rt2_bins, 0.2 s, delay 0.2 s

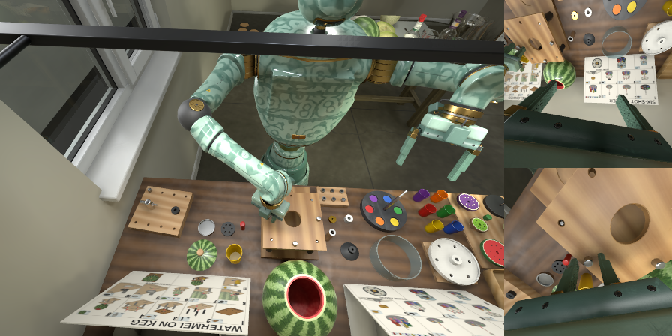R 509 -127 149, 0 -1 -100, 49 87 -1, 36. L 473 249 421, 47 -16 -87, 34 94 1, 110. Base. Camera 810 -176 877, -56 -2 -83, -5 100 1

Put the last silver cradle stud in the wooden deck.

0 122 104 140 125 124 114 171 128 128 128 128 128 128 0 128 128 128
